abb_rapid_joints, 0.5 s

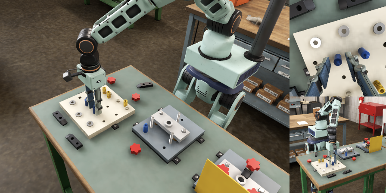R joints -6 53 -34 87 35 52 -39, 570 -158 917, 0 0 -100, -2 -100 0, 38. Torso joints 423. Base. Camera 907 434 1543, -55 -53 -65, -73 68 7
MoveAbsJ [-5.9,52.9,-34.2,86.6,35.1,51.6,-38.9], vmax, fine, tool0;
g_MoveTo 37.8;
Set_torso [423.5];
Set_base [0.0,0.0,0.0];

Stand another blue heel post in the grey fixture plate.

MoveAbsJ [-6.3,53.2,-34.3,86.7,34.9,51.2,-38.6], vmax, fine, tool0;
g_MoveTo 0.0;
Set_base [-0.1,0.0,0.0];
